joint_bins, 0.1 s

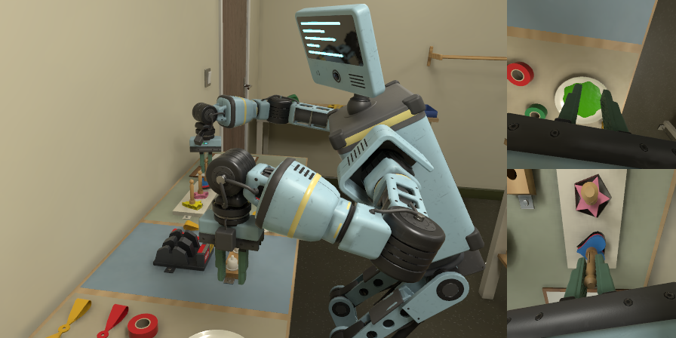R joints 127 18 -93 63 -84 92 -58, 634 -134 83, -1 0 -100, 97 22 -1, 13. L joints -24 89 72 101 93 -107 95, 388 559 134, -1 1 -100, -99 10 1, 29. Torso joints 365. Base. Camera 256 1178 575, 14 -93 -34, -99 -16 2

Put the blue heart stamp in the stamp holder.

126 129 128 129 127 126 128 0 128 128 128 128 128 128 128 68 128 128 128 128
